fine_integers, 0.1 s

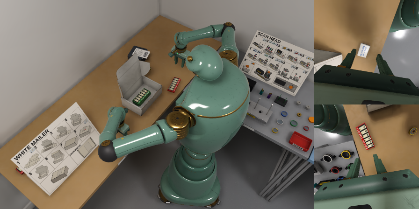R 363 -301 1043, -1 0 -100, 100 0 -1, 40. L 375 290 946, 0 -1 -100, -100 4 0, 60. Base. Camera -246 805 2301, 34 -48 -81, -81 -58 0
36311,-30082,104280,-22152,-22221,86,3970,37464,28977,94635,21770,-22579,75,6039,0,0,0

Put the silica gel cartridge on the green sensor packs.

36307,-30115,104268,-22153,-22220,93,3970,38583,31060,93458,20614,-23746,84,6039,0,5,0
